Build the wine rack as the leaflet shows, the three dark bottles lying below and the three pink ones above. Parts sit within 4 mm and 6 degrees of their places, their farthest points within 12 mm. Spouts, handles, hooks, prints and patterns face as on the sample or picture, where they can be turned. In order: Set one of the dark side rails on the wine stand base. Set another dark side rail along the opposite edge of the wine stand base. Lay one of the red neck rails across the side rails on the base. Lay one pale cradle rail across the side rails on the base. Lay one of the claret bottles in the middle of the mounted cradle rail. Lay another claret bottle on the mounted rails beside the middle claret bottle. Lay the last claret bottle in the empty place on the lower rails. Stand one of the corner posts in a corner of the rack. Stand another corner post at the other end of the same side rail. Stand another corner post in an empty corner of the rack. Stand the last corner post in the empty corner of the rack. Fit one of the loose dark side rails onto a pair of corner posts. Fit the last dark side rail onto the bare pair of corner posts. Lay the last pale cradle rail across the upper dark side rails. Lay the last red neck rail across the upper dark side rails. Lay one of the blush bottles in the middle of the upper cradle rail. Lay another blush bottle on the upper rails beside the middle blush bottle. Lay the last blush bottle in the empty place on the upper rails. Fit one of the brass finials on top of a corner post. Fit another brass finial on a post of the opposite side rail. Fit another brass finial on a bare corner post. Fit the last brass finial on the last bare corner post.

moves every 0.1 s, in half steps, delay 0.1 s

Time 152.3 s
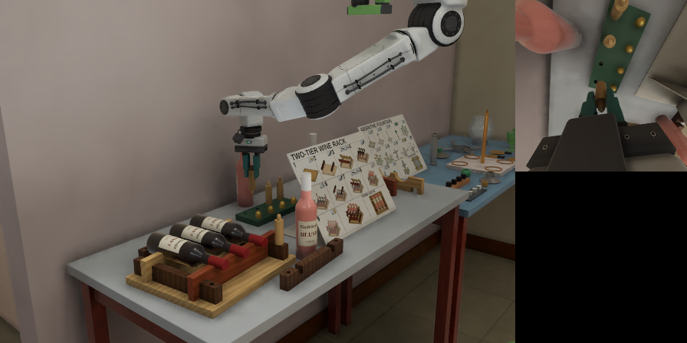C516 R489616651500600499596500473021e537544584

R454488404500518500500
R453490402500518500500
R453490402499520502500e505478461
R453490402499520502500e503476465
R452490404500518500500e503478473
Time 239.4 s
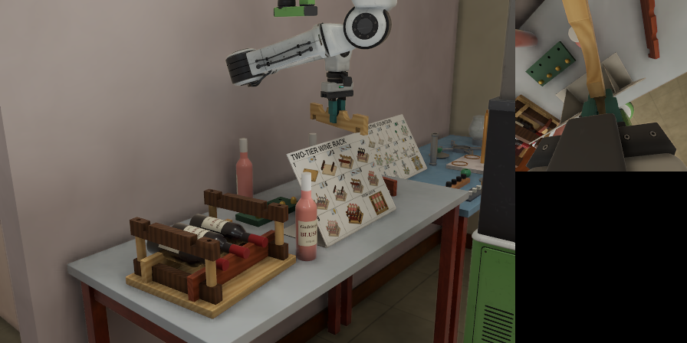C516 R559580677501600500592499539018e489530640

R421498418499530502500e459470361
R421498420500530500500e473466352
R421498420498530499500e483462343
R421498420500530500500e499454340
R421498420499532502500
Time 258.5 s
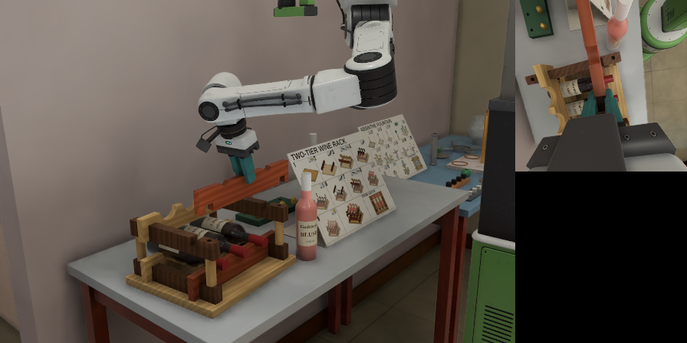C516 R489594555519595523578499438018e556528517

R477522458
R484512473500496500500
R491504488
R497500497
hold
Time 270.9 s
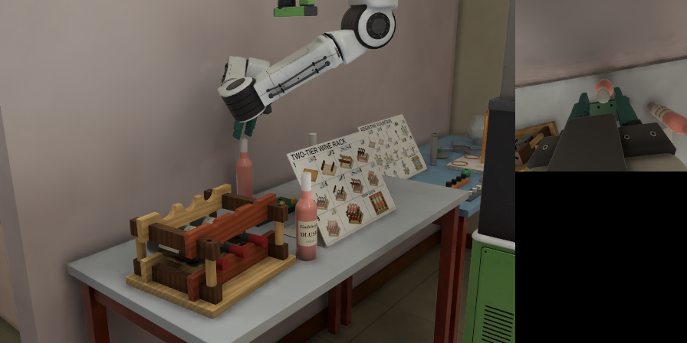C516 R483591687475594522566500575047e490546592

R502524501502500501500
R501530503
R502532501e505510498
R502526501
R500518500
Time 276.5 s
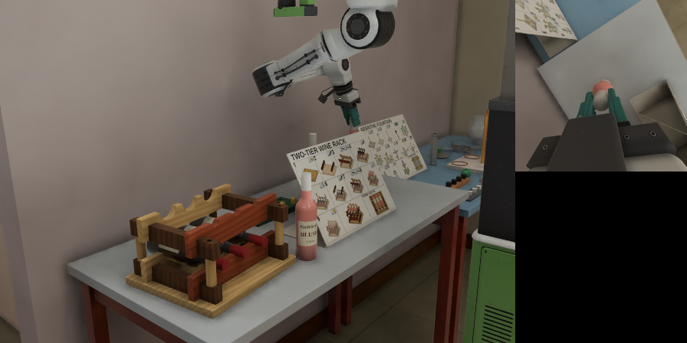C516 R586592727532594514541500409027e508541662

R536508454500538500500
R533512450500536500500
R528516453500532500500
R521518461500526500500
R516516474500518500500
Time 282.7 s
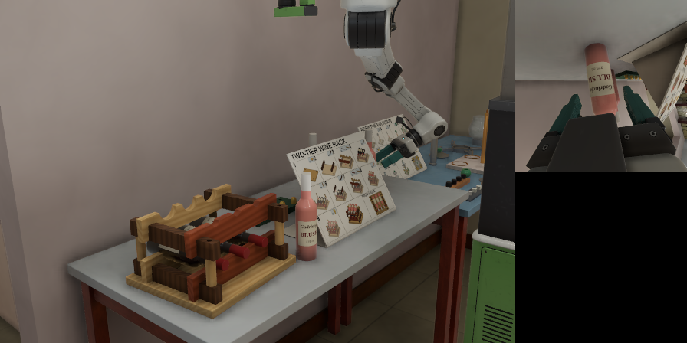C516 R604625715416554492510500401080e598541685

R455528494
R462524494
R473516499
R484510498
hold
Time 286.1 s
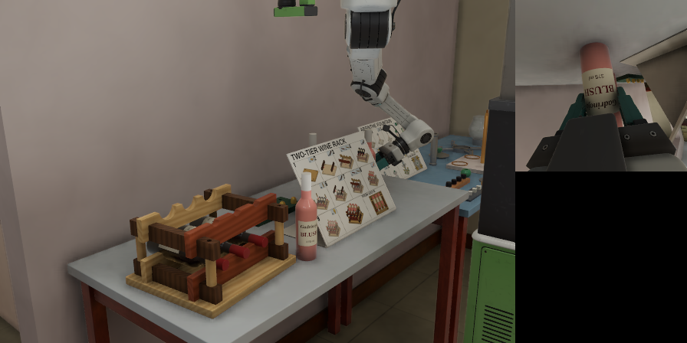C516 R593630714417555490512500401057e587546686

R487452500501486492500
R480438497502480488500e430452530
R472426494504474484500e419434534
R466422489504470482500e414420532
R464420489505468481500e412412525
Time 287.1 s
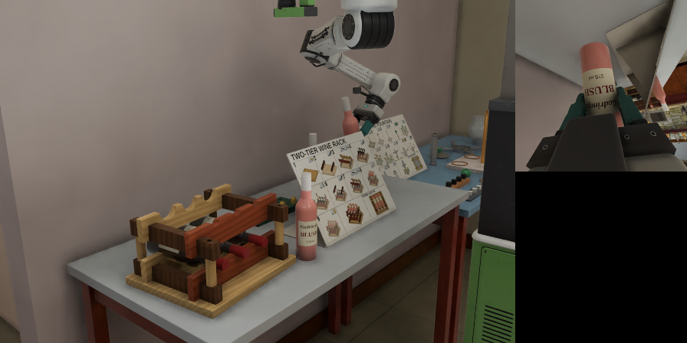C516 R578598708446577466554501416057e547519694

R458434470513468483500
R457436467512466485500
R454436462514466486500
R454436457514468486500e404462437
R453438455515468488500
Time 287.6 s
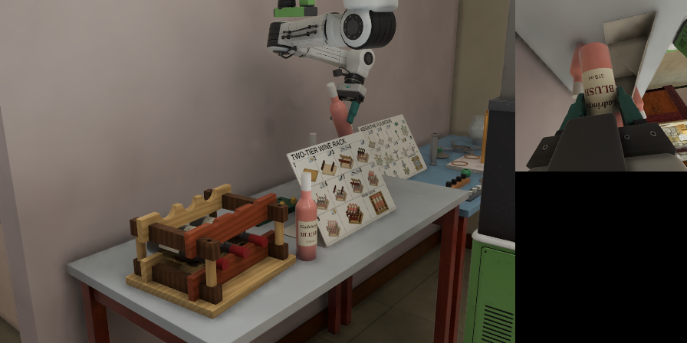C516 R565580698471589464578501437057e513509678

R449442454515468488500
R448448451517468489500
R447460447519468490500
R447474442518468492500e423484391
R444488439517468494500e428492382
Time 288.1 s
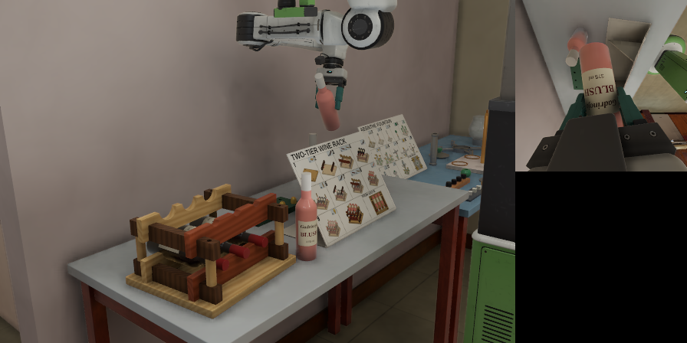C516 R553569686487595473591501460057e495504659

R441498436517468494500e438498373
R439506433519468494500e445504360
R439512429520468497500
R438516426520468497500
R435516423520470499500e488558319
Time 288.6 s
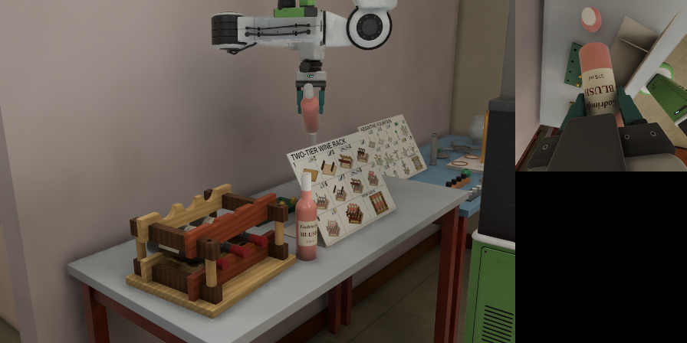C516 R536572667498600490600501491057e478505615

R433516420519470501500e508570309
R434516418519470501500e530548307
R434516418518470502500e548516311
R435516416518470502500e570508315
R435516415516472502500e589504322
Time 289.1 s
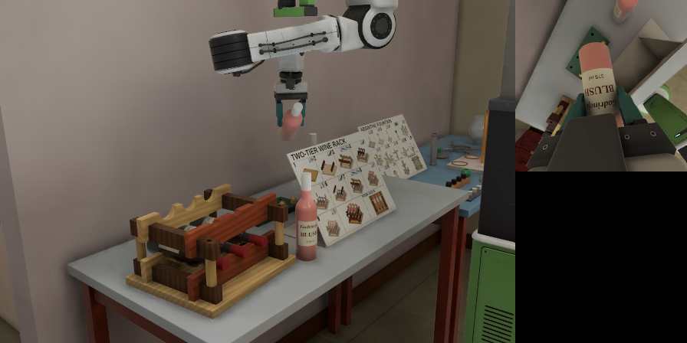C516 R518577646498600508598501518057e487516565

R434516412516472504500e606504339
R434516414515472506500e617504355
R434516412515472506500e629512375
R434516412514474507500e635522394
R437514411514474507500e632516414
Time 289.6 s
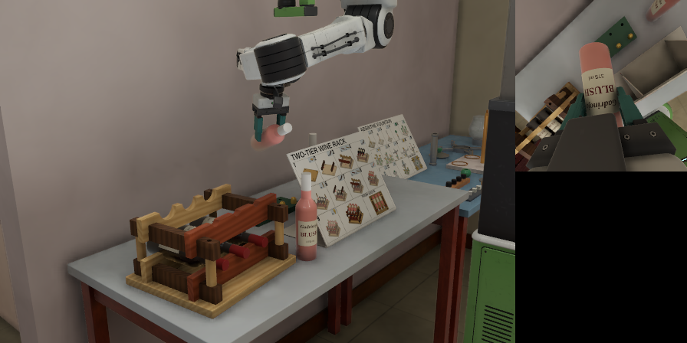C516 R503582626492598520592500539057e511518535

R437514411514476507500e622508434
R436516408514476509500e612504451
R438516409512476509500
R438514409512476509500
R438514409511476510500
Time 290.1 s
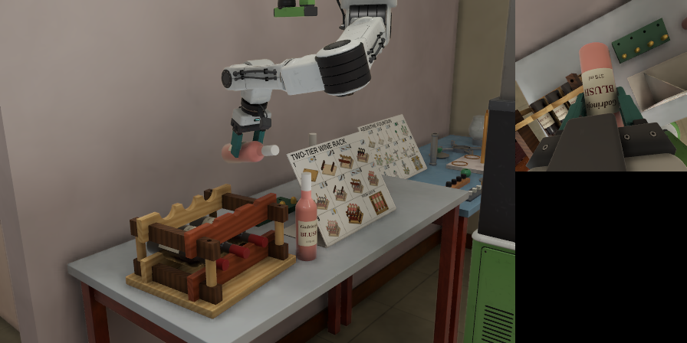C516 R485587600478593529580500560057e547522517

R438516409511476510500
R439516410511478510500
R440516408509478510500e545522499
R441522410509480510500e533526504
R446528416509480510500e525532507
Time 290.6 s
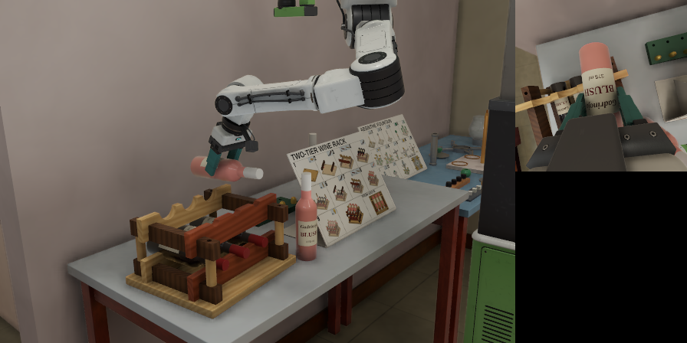C516 R469592576464588532567500574057e560529516

R454532428507484509500e516536510
R464532442504488508500e509532510
R475528463502492505500e503524510
R486520480501494503500
R495510492
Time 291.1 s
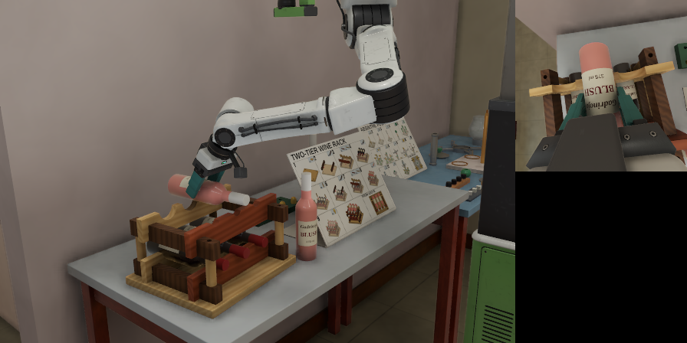C516 R460601563456584531559501581057e563536519

hold
hold
hold
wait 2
R500496500502500501500
hold
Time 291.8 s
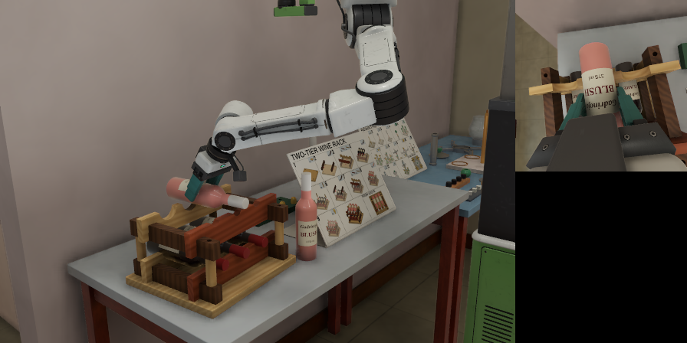C516 R460601562456584531559501581057e563537519

hold
hold
R499500502
R499504502
R499508502
R500510500
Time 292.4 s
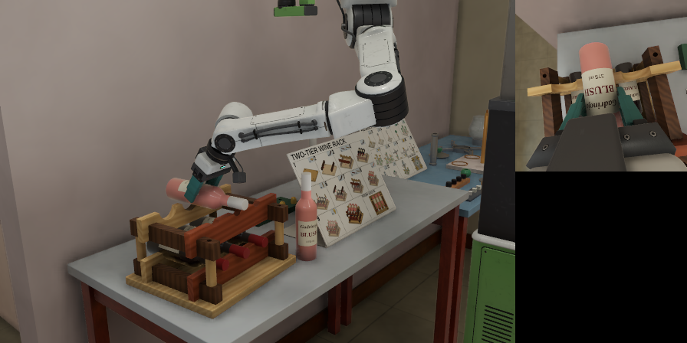C516 R460603563456584532559500581057e563538519

R500512500
R500512500
R502512501
R502508501
R500504500
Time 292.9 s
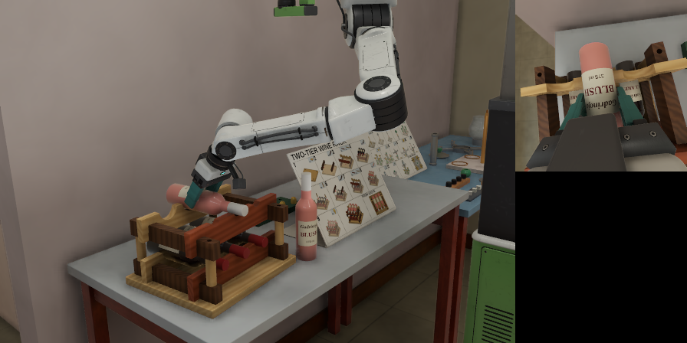C516 R459606563456584532559500581057e563540520

R500502500
hold
R502498501
hold
hold
R502500501500500500510
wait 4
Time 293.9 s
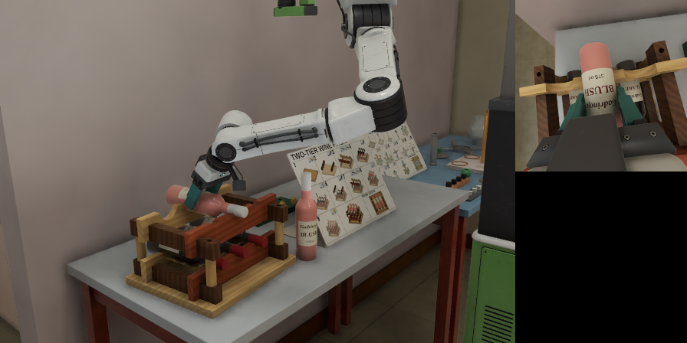C516 R459607563456584531559500581063e562540520

hold
R500500500
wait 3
R500490500
R500476500
R500456500
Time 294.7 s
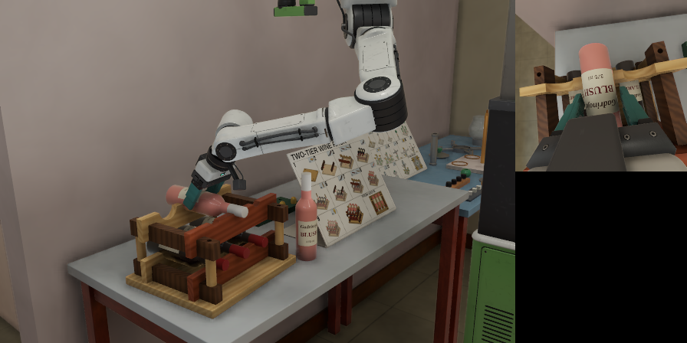C516 R459605563456584531559500581067e562539520

R500440500e499464485
R500434500e500458483
R500436500e501462485
R499450502e502472490
R502466501
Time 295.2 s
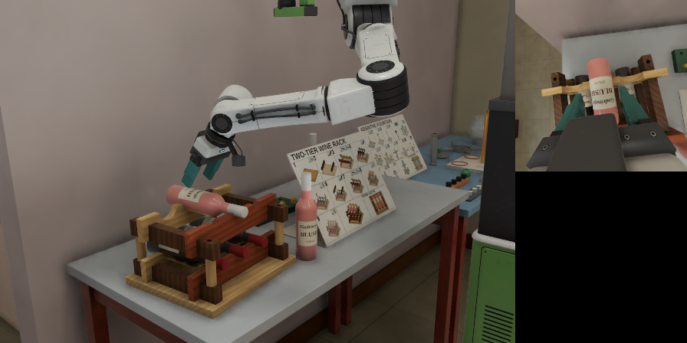C516 R459590563456584531558500581067e562530516

hold
R500494500
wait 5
R500500500
hold
hold
R500500500 B503503500
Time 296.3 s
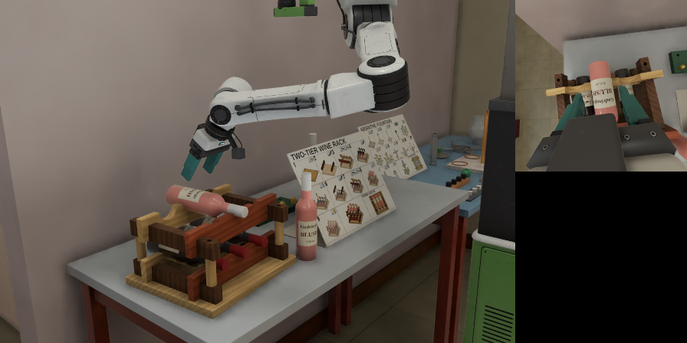C516 R459588563456584532559500581067e562529516

B511513500
B521524500
B528532500
B528533499
B524528499
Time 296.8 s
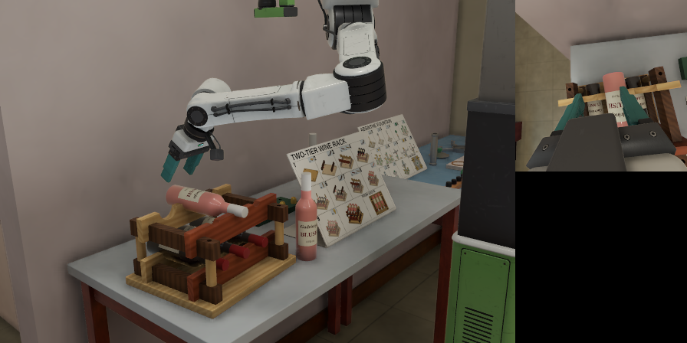C516 R443588561456584532559500581067e546529514

B515518500
hold
hold
hold
hold
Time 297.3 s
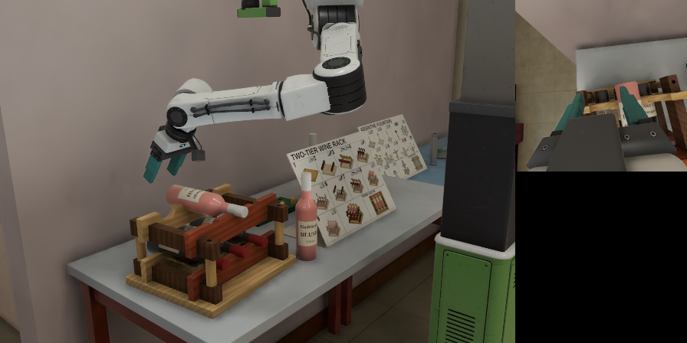C516 R437588560456584532559500581067e540529513

hold
hold
R505500508499498497512
R515502518496496494500
R526504535493492491500
R535506549490490486500
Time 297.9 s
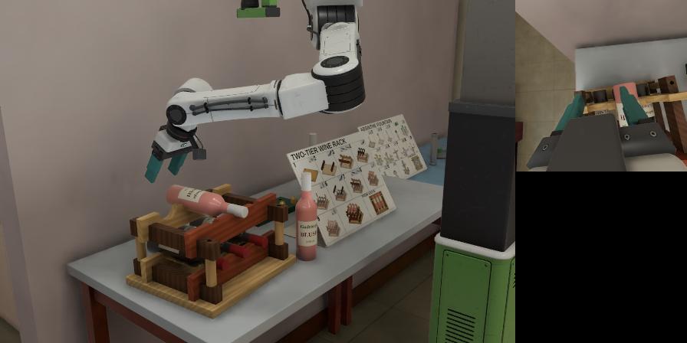C516 R438588562457585530558500582067e539528513

R549506565488486481500
R557508576487484476500
R563510585486482474500e424476510
R564512587487480472500
R566514588487480472500
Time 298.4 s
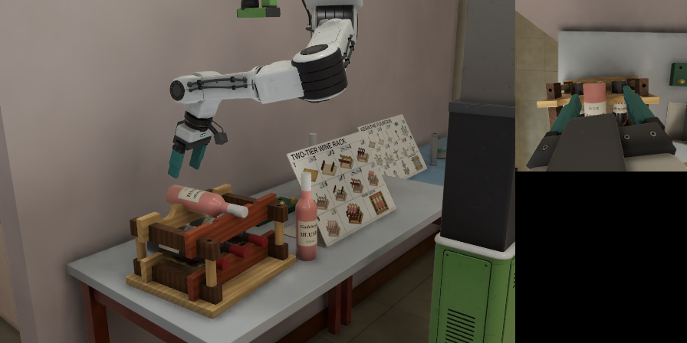C516 R453591581472595514545500589079e523521514

R566516588488480470500
R566518588489480471500
R566520588489482471500e402530558
R566522588491482471500e408536566
R566522588492480469500
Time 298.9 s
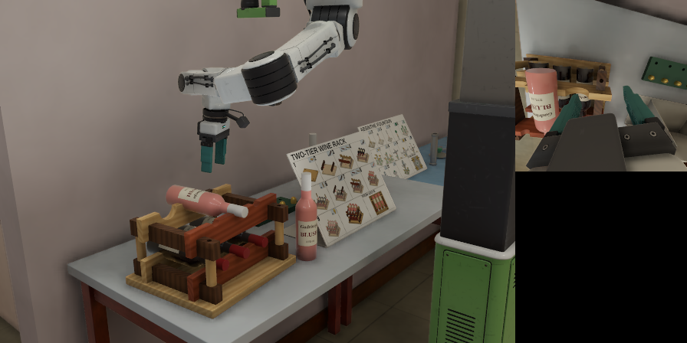C516 R470595604496600501529500596079e498528528

R566524588494480470500
R566524588494482470500
R565526590496482471500
R563528589498480471500
R563528589498480470500e477560579
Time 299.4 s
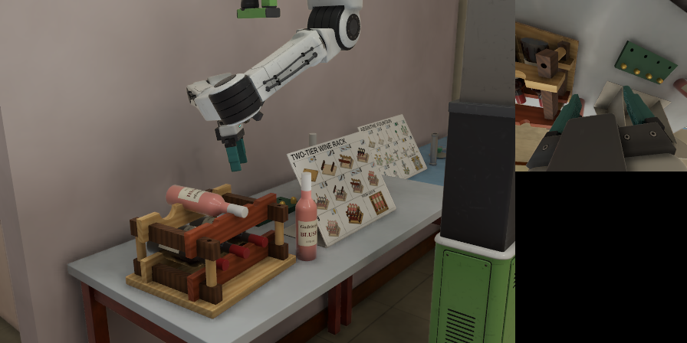C516 R487602627522597497512500599079e484545549

R563528589498482470500
R565530590500482470500
R565530590502482471500
R563528591502482471500
R562528593502482471500
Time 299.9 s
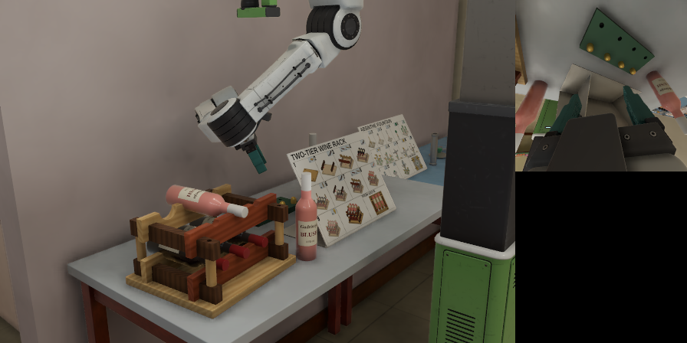C516 R503610650548588502496500600079e484561569

R563528591504480472500e523556564
R563526591506480472500
R561526590506480472500
R560526592506482472500
R560526592508482473500
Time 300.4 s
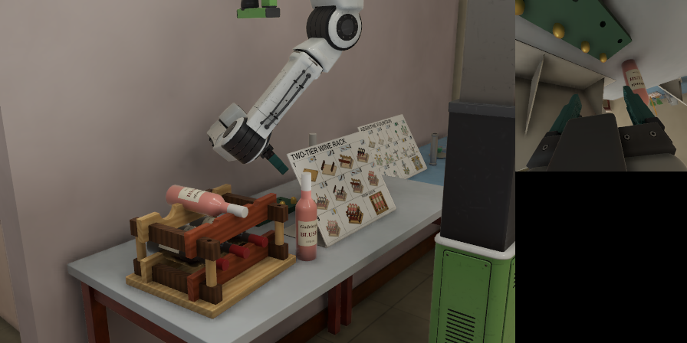C516 R519617674568572514479501598079e492575586

R557524589509482476500
R549522575508484477500
R539518563507486481500e536524536
R526512546507490488500
R516508527505494493500
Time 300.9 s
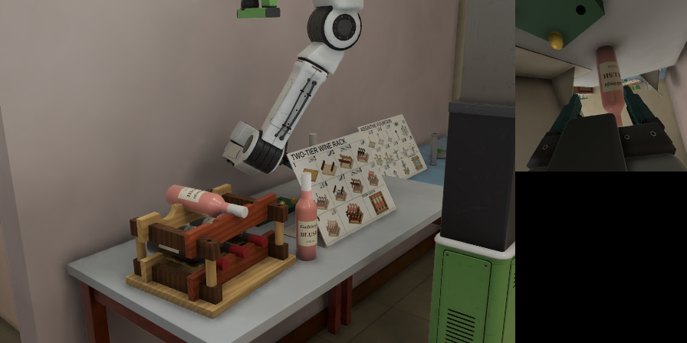C516 R532623694578556528466501594079e502584597

R508502514
R502500505
hold
R501500498500498500500
hold
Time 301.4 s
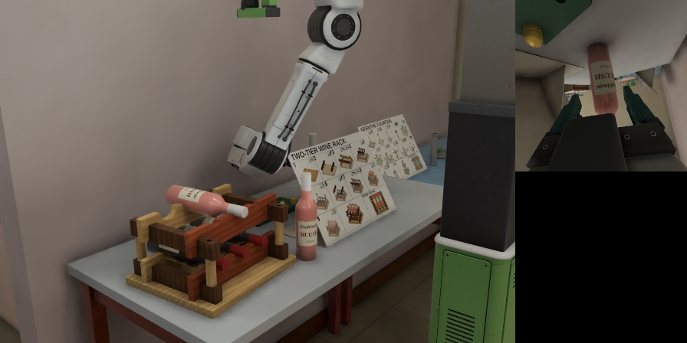C516 R534623697579554530464500593079e504584598

R500498500
hold
R499500502
R501502503
R508506507502500501500
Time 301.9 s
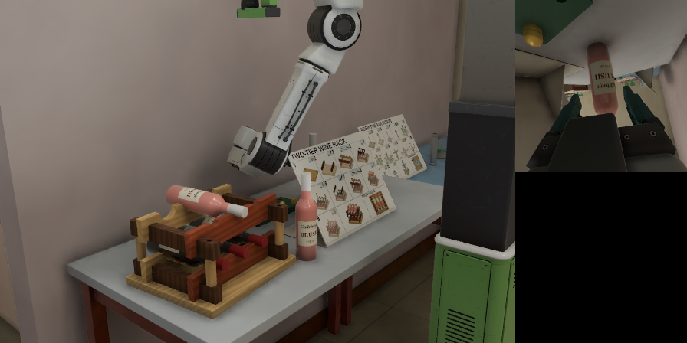C516 R534623697579554530464501593079e504584598

R517512513
R527518514
R535524515
R538524514
R534522512
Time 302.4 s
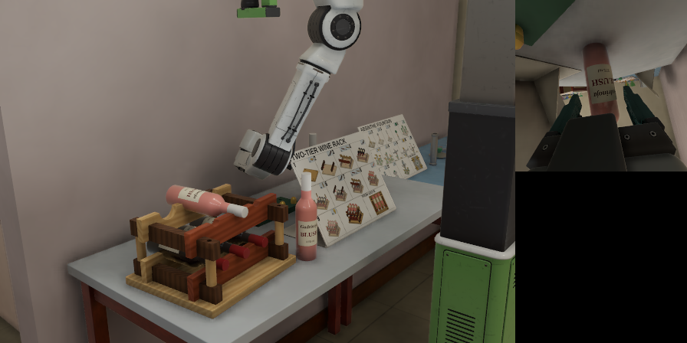C516 R540628700579554531464500593079e506586601

R522516510
R514510507
R509506503
hold
hold
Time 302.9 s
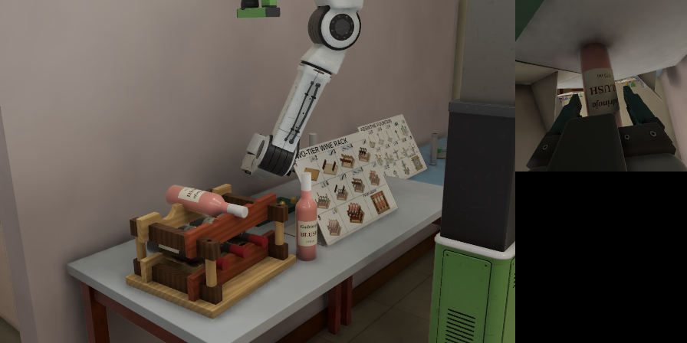C516 R545631702579554531464500593079e510587603

hold
R500498500499500502460
R500498500499500502460
R500500500500500500460
hold
hold
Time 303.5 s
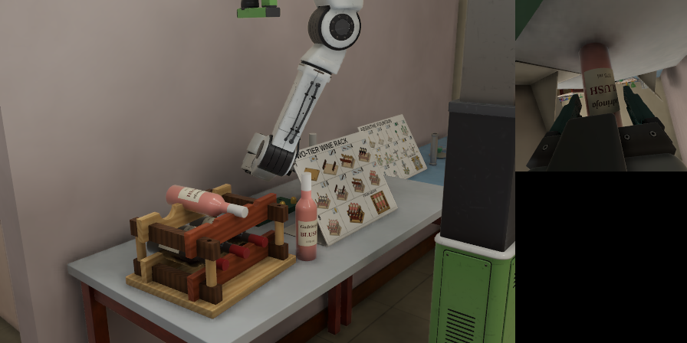C516 R545631702578554531464500593072e510587603

R500498500500500500460
R500498500500500500460
R500498500500500500460
R500498500500500500490
R500498500500500500490
R500498500500500500490
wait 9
R499488497
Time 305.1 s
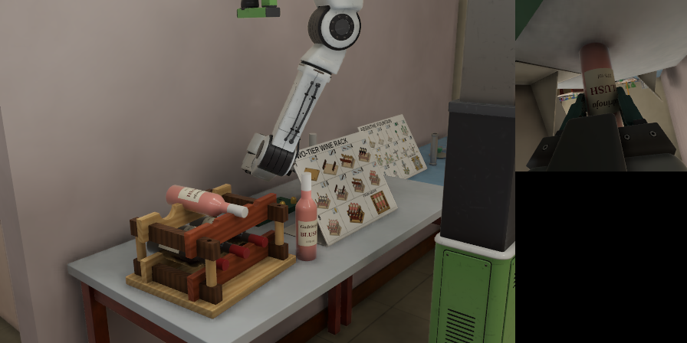C516 R545631702578554531464500593057e509587603

R496476492499500502500e486494491
R490460481501502504500e478490479
R481446470500502506500
R470434453500502511500
R463432439498502516500
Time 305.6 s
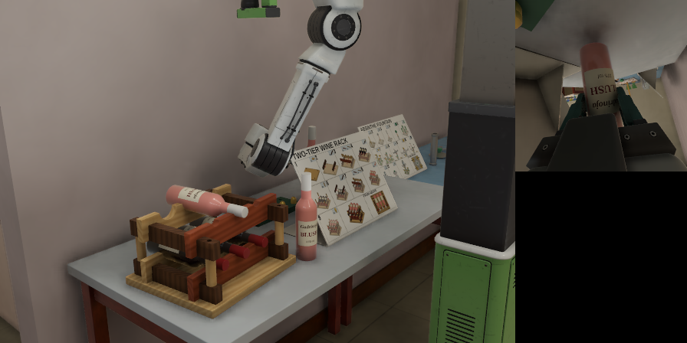C516 R541621696575559530464498593057e504585596

R457438427499504521500
R451444418499504521500
R448452411498506523500e460456422
R444460407500506523500e464450419
R443464407501506526500
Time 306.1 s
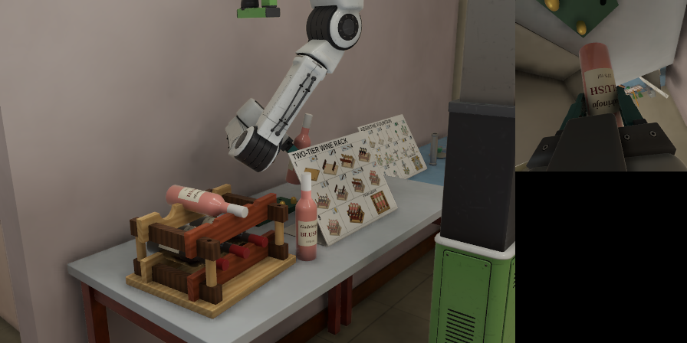C516 R528608675562574527469492595057e495575577

R441464404501506526500
R441464404501508526500
R441464406504508525500
R440464408504508525500
R441464406506506525500
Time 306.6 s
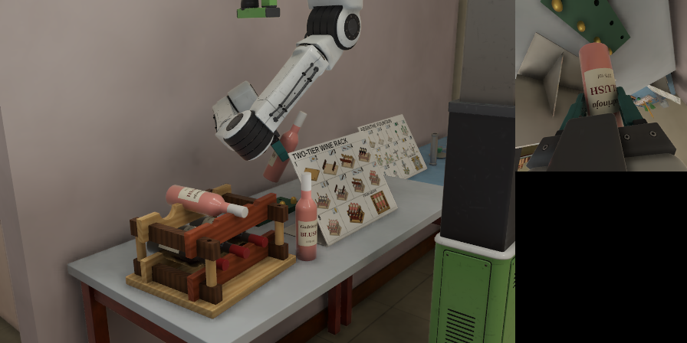C516 R515600653547585526476484596057e493563558

R441464406506508525500
R441464406506508525500
R440464408507508526500
R442462408507508526500e563434416
R442462408507510526500e571436424
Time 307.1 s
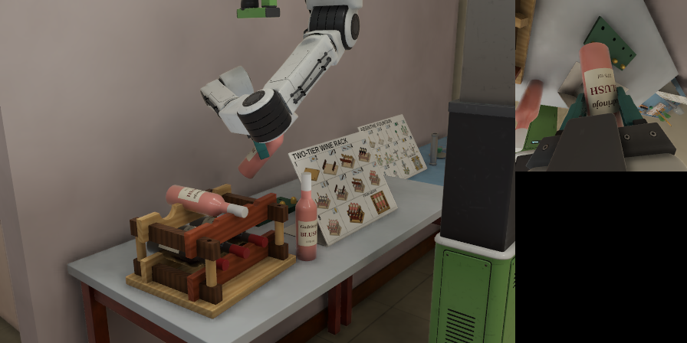C516 R498590626526592529489473596057e506544530

R442464408507510526500e582444432
R441468406510510525500e593456443
R441472406510510525500e596464452
R441476406512510526500e596474465
R441480406512512526500
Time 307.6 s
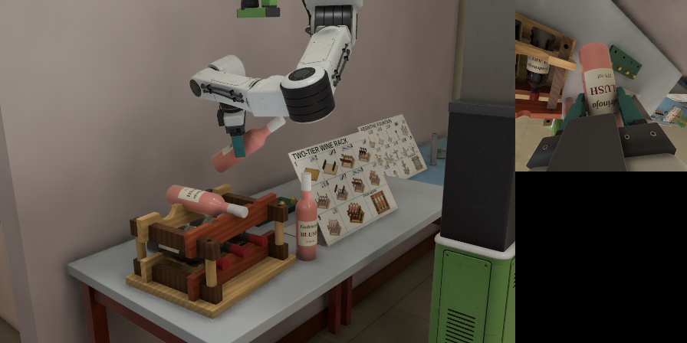C516 R483582602507593536506463593057e530533516

R441482406512512526500
R439484405512512526500
R441486406514514526500
R441490406514514524500e544514503
R441496406514514524500e528518506
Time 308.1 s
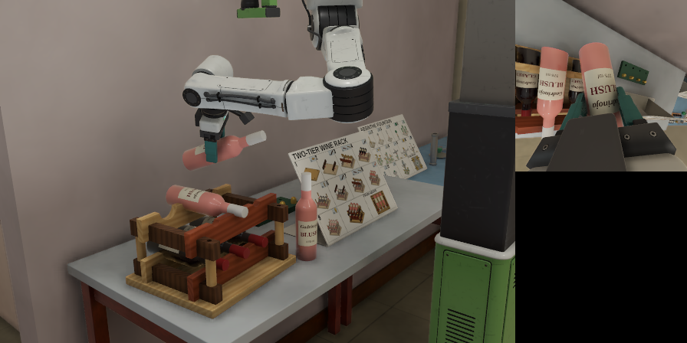C516 R469579579493588546524456587057e545534514

R443502407514514524500e514524509
R447516412514514524500e502532513
R449532419513514522500e490534516
R455552430511512517500e480538518
R464564442510510514500e476540519
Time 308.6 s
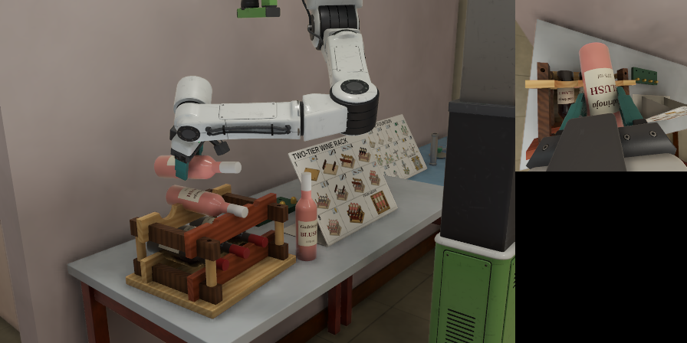C516 R453586555482578560545452576057e546543518

R473568456507508511500e478538520
R481562470505506508500e480530518
R489546483502504505500e484520513
R495530492501502503500e491512507
R497514497
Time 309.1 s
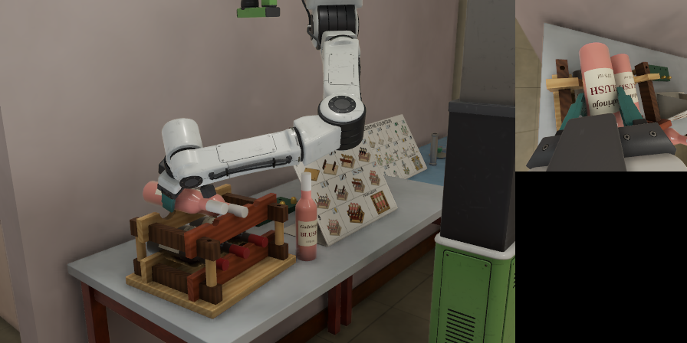C516 R449600547480574564551452571057e542550522

hold
hold
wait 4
R502500501502500501500
R501504503
R499510502
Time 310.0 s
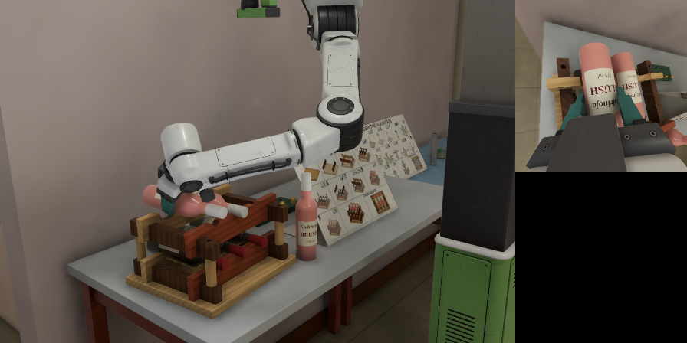C516 R449601547480574565551452571057e542551522

R499514502
R500518500
R502516501
R502512501
R501508498
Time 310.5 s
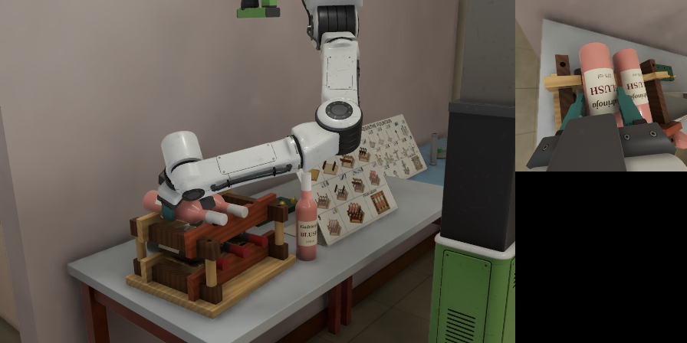C516 R448606548480574565552452571057e541553524

hold
hold
hold
R501500503500500500510
hold
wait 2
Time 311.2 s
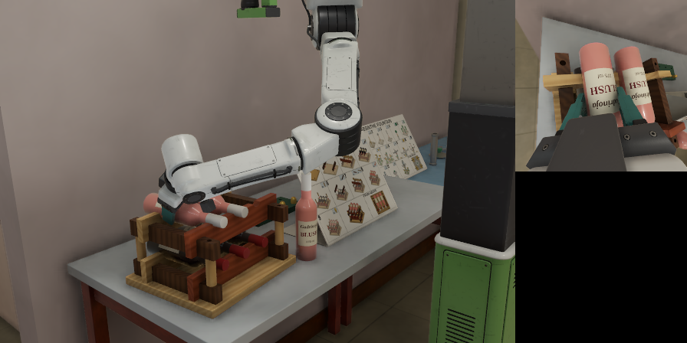C516 R448607548480574565552452571064e541553524

hold
hold
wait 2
R497494497
R495484492
R491472488
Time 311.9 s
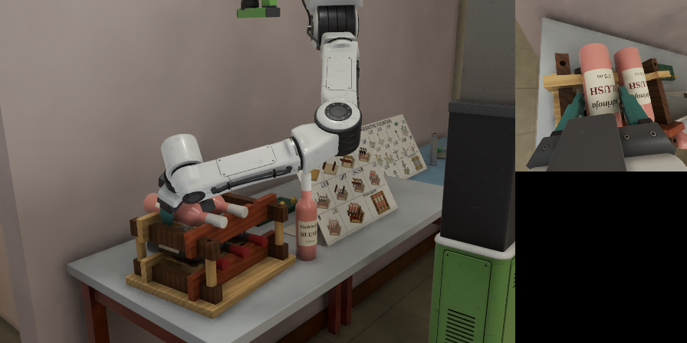C516 R448605547480574565552452571067e541553524

R490466486
R490470488
R493478491e493482491
R497488497
hold
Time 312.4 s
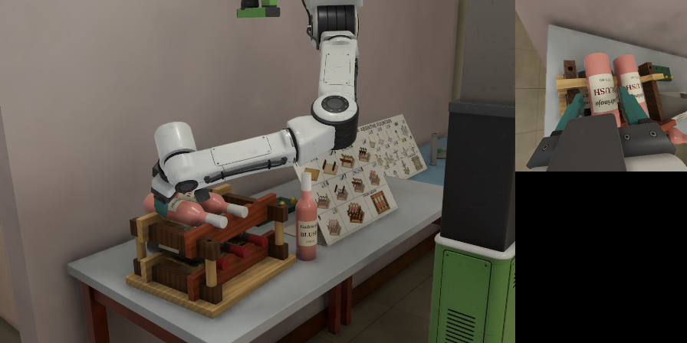C516 R446599544480574565552452571067e539549522

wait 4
R501500498
hold
hold
hold
R500490500
R502480501
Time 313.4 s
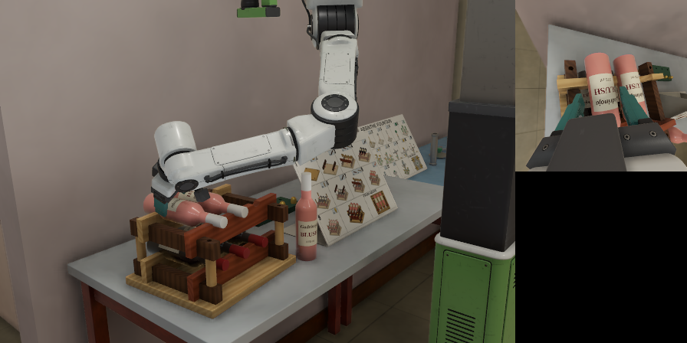C516 R446599544480574565552452571067e539548521

R502464501
R500452500
R500444500
R499446502e503474486
R500458500e502478488
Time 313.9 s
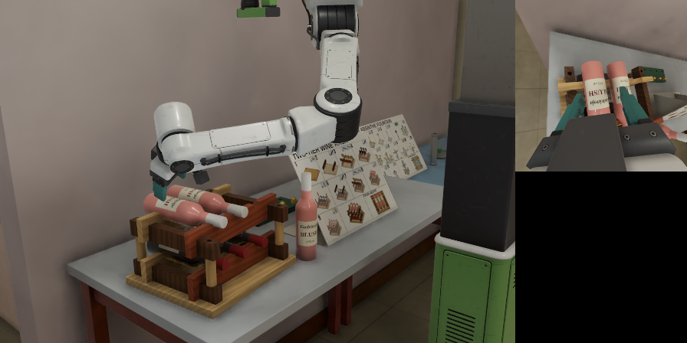C516 R446587544480574565552452571067e540544519

R500472500e501484492
R500484500
hold
hold
hold
B498499500
